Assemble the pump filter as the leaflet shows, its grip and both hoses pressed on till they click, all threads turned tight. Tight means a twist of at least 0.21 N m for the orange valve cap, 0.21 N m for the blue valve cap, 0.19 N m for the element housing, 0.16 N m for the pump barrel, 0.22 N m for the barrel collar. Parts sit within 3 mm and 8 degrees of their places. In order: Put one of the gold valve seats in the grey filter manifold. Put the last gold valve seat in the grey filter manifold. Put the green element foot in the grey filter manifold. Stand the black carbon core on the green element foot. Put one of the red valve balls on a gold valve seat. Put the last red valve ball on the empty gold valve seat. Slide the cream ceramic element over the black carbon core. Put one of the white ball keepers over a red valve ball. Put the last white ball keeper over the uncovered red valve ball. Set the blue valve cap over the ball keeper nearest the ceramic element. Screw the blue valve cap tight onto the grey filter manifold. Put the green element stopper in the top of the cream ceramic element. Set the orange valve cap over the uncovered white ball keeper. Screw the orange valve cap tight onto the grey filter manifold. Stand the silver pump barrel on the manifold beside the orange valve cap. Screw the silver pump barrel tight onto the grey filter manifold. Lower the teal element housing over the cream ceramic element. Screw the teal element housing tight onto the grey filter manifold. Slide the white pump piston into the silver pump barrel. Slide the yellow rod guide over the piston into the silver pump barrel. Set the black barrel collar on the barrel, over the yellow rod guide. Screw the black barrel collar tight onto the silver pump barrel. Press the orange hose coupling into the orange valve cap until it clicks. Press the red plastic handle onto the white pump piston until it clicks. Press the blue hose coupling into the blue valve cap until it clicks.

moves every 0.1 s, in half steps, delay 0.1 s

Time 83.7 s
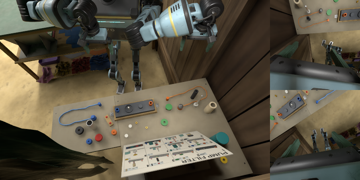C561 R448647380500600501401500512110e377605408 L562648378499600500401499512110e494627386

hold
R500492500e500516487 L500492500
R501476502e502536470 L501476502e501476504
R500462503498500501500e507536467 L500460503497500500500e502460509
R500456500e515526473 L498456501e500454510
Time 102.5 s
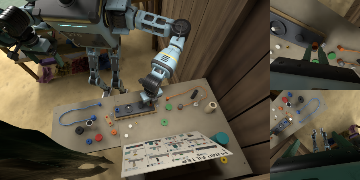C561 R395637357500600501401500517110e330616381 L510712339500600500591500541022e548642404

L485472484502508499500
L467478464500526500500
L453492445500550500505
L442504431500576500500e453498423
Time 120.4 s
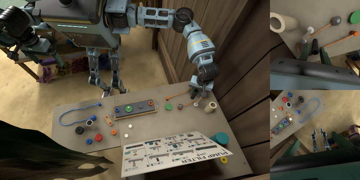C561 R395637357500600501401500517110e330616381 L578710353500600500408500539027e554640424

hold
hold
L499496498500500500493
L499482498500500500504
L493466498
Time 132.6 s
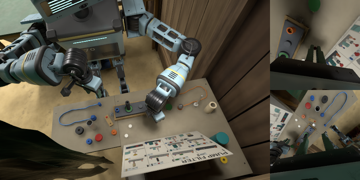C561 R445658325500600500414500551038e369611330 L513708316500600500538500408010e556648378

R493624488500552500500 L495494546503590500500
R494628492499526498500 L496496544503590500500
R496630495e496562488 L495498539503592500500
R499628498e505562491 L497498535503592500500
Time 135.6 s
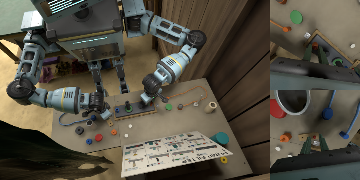C561 R444723323500600500435500576027e369645325 L510712339500600500421500439021e565649392

R500510500500498500500 L500500500
hold
hold
L502498499
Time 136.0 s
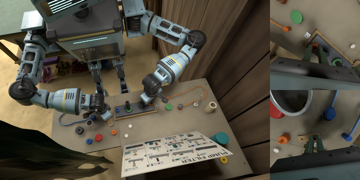C561 R444725323500600500435500576010e370647325 L510712339500600500422500438021e565649392

L506482498
L516466498
L549458495
R500498500 L584454491500498500509
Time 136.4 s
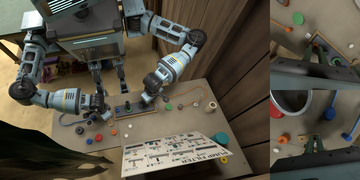C561 R444725323500600500435500576010e370647325 L512709339500600500422500438021e566648393

R501484502 L607458488500494500500e524470550
R504464502500498500500 L619462487500490500514e519476548
R512446506500490500500 L623466486500490500500e515486542
R527436509500478500500 L624468487500492500500e511488534
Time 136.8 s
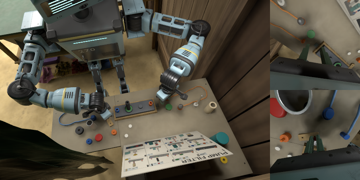C561 R444722323500600500434500575010e369645325 L533699336500600500424500435039e571642403

R535446516501448502500e531468501 L623470486502492499500
R538460516501420502500e535476503 L623470486502492499508
R542470515500406500500e538484503 L625468485499492498500
R545480519500406500500e541494504 L624476487500492500509
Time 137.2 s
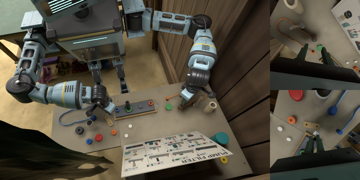C561 R451710326500600500412500547010e375638325 L560692333499600500428499430047e572639409

R541484517500416500500e539496505 L625488485500492500500
R533492513500434500500 L619508484499492498500
R523510510500462500500 L594544488500494497500
R518522507 L562572492
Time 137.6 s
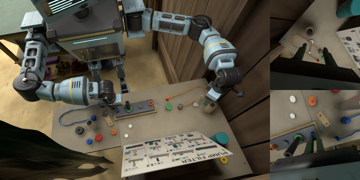C561 R459707329500600500401500487010e383637326 L587690331498600499433498426056e571639406

R510516503 L532568496
R503506500500500500500 L512550499
L499526498
hold
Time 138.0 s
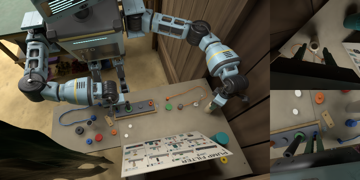C561 R461710330500600500402500481010e385639327 L596703330499600500434499425056e570643402

L499500498
hold
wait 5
R498502501
R498506501
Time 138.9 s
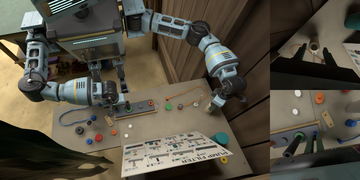C561 R461710330500600500402500481010e385639327 L595704330500600500434499425056e570644402

R498510501
R500512500
R500510500
R500508500
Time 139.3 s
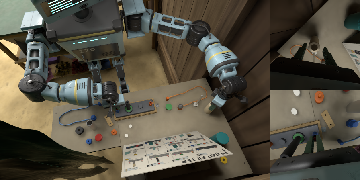C561 R461712330500600500402500481010e385640327 L595704330500600500434499425056e570644402

R500506500
hold
hold
hold
R500500500500498500511 L501516502
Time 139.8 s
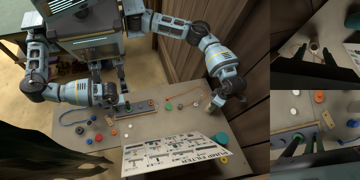C561 R461713330500600500402500481010e385641327 L595704330500600500434499425056e570644402

L501530504
L501536504
L501530502500500500477
L500518500
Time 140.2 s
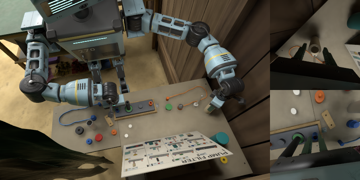C561 R461713330500600500402500481021e385641327 L596709330500600500434499425056e570645402

L500506500500498500500
hold
R500498500
R498484497
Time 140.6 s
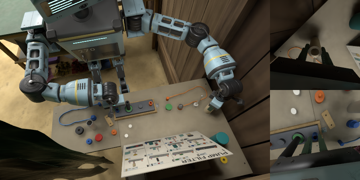C561 R461713330500600500402500481021e385641327 L596711330499600500434499425040e570646402

R493470491
R471462469
R448462449e451472492 L500498500
R431466430 L500484500
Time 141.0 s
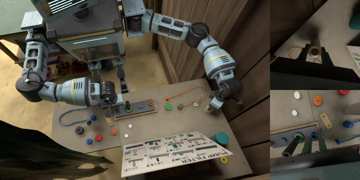C561 R458707328500600500402500481021e382638326 L596711330499600500434499425040e570646402

R424470422 L500462500
R419474418 L500432500
R418478420 L496408501
R416486418e444494503 L483392501
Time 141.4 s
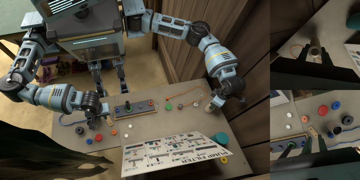C561 R443701311500600500402500481021e367635325 L596703330500600500434499425040e570644403

R419496418e451494505 L467390500
R426516423 L443400501500504500500
R435538436 L418418502500510500500
R459550461 L398446503500518500500
